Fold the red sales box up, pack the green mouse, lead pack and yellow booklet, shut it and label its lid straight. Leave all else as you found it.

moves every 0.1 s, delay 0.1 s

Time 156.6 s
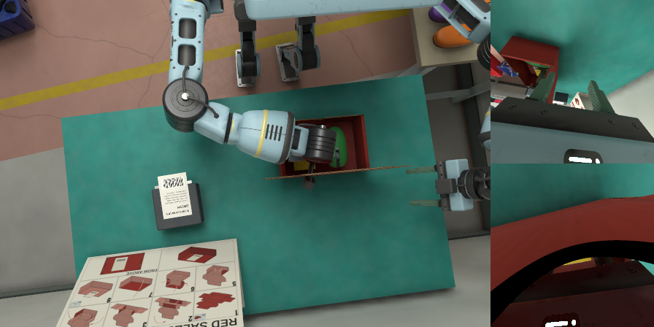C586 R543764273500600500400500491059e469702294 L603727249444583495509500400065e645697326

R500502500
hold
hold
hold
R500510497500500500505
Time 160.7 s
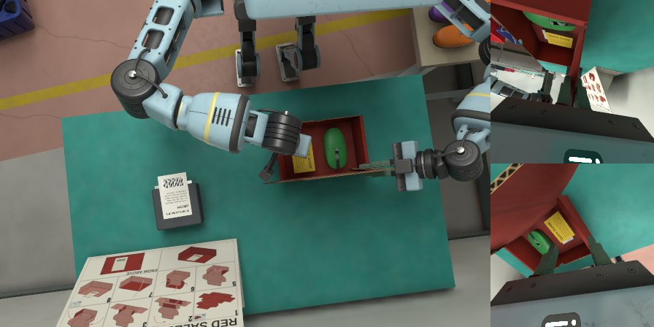C586 R523736274521598498407520532057e437693304 L573727260418557493509501400008e653706331

R457493492504517492500
R459493493505517493500
R470495494506517494500
R483496495507517495500
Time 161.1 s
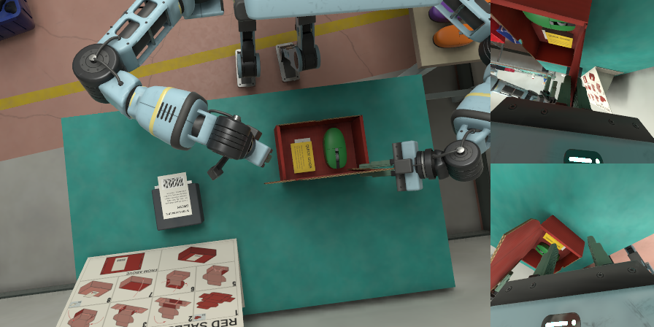C586 R505733271532595497422528556057e421696312 L573727260418557493509501400008e653706331

R492497495508517496500
R495497493508517497500
R498497492508517497500
R499497491508517498504e502495500
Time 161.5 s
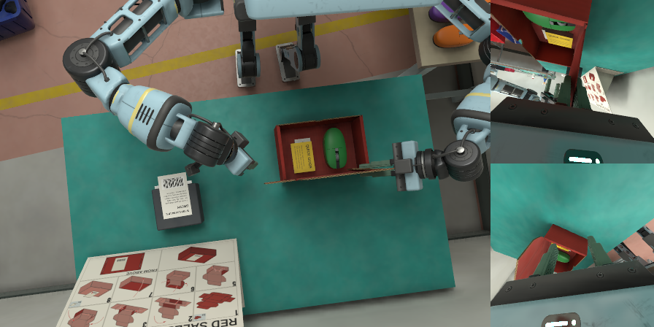C586 R501732269537593499441524577057e420696313 L573727260418557493509501400008e653706331

R500497490508517498500
R501496488508517498500
R501497485509517497500
R502497483509517497503
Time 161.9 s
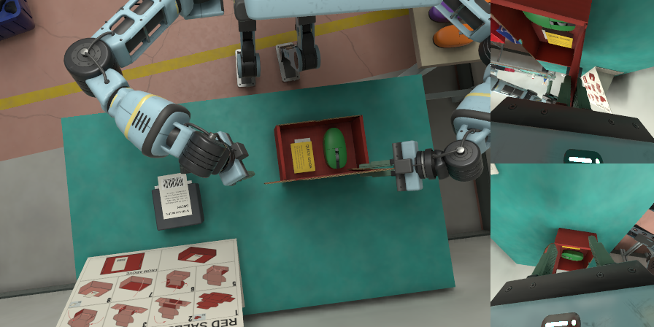C586 R501730264540592501464515592061e422695312 L573727260418557493509501400008e653706331

R504497479509517497500
R507498474509515496500
R514499465508511493500
R520499460506507490500
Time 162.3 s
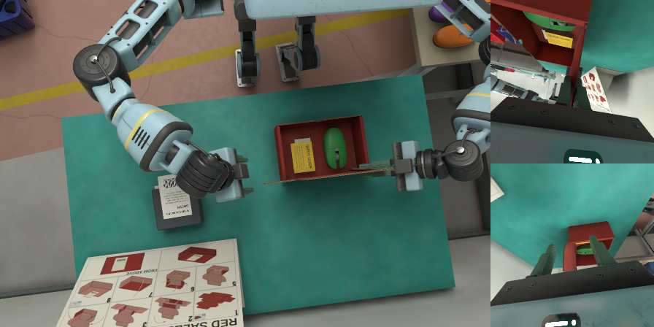C586 R504729254545589504487503599064e430696307 L573727260418557493509501400008e653706331

R520500467503503491500
R517500479500501493500
R510500491499500496500
hold
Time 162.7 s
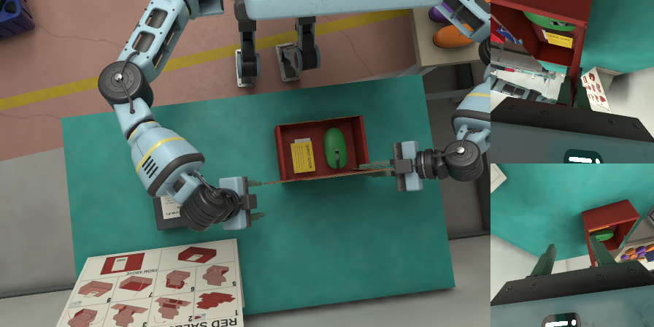C586 R511729242556583505492500600064e438699302 L573727260418557493509501400008e653706331

hold
hold
R506500496500499498500
R513500494500498496500e510501496
